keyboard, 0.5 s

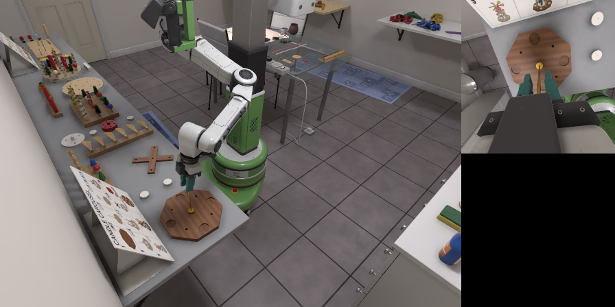R -160 774 701, -16 98 -12, -61 0 80, 28. Base. Camera 1718, 0 66 75, 100 -1 0

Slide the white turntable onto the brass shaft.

> d6 r43 w6
